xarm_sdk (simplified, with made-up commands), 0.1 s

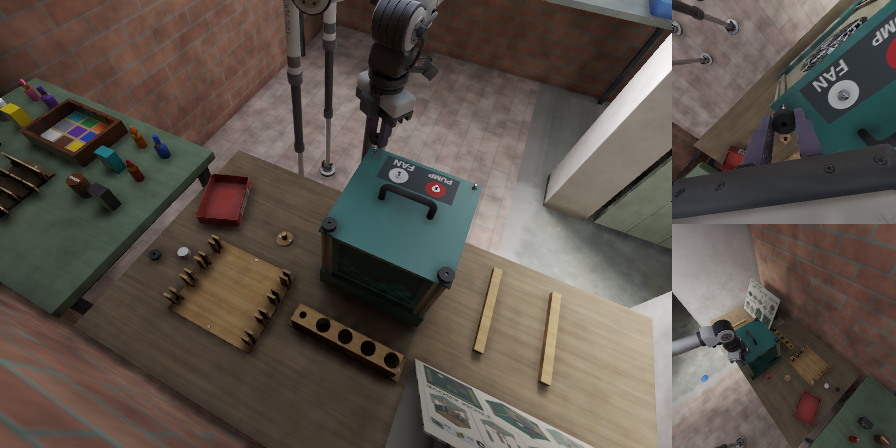R 549 313 278, 0 0 -100, 48 87 0, 25. Base. Camera 1061 455 748, -50 -22 -84, -44 90 3
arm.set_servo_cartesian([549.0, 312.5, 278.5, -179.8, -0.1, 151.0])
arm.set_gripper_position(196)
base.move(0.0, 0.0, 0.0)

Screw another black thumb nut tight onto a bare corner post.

arm.set_servo_cartesian([549.0, 312.5, 262.5, -179.9, 0.0, 150.9])
arm.set_gripper_position(120)
